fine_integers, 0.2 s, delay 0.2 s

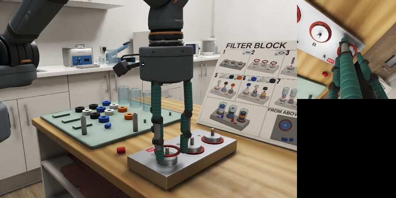R 372 -358 62, 0 -1 -100, -17 -98 1, 51. Base. Camera 40 -688 267, 64 74 -22, 75 -66 -2
37243,-35767,6240,31223,-2721,45,5091,0,0,0

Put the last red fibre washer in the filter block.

37294,-35676,5842,31240,-2721,39,4712,0,-3,-1
